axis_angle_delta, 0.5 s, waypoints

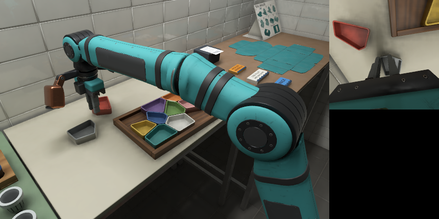R 833 228 83, 0 0 -100, -99 -17 0, 20. Camera 146 433 539, 66 -50 -57, -60 -80 0

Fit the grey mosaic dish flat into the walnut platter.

position: 1.0 6.8 -1.7; rotation: 0.49 0.18 0.86 0.9
